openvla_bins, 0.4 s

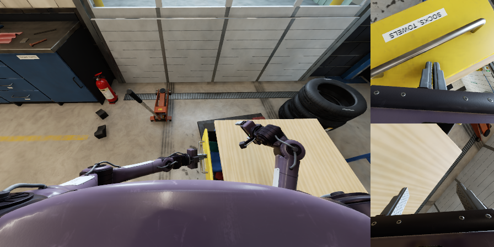R 316 39 681, -1 -3 100, -65 -76 -3, 91. L 124 208 799, 85 -1 53, -2 -100 2, 3. Base. Head 0 58. Camera 1528, 0 -53 -85

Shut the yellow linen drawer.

128 128 128 128 128 128 211 152 127 128 128 128 128 15 128 128 128 128 128
